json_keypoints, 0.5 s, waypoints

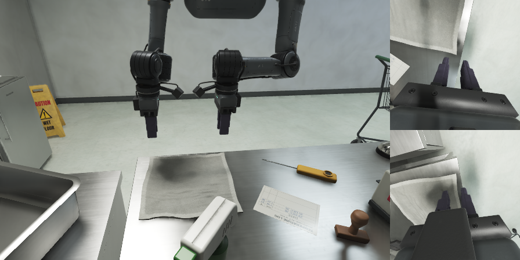R 447 -223 1010, 0 0 -100, -99 -16 0, 28. L 408 2 1011, 0 0 -100, -99 -16 0, 28. Base. Camera 1052 -48 1344, -88 -6 -47, -7 100 1
{"right": {"points": [446.8, -223.2, 1130.4, 470.4, -219.3, 1010.4, 423.4, -227.0, 1010.3]}, "left": {"points": [408.1, 2.9, 1131.4, 384.6, -1.5, 1011.3, 432.2, 6.5, 1011.4]}, "base": [0.0, 0.0, 0.000]}

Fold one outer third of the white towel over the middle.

{"right": {"points": [447.6, -225.3, 1053.2, 471.2, -221.4, 933.2, 424.2, -229.0, 933.2]}, "left": {"points": [409.0, -0.7, 1053.4, 385.0, -4.3, 933.4, 432.5, 4.1, 933.4]}, "base": [-0.2, 0.0, 0.000]}
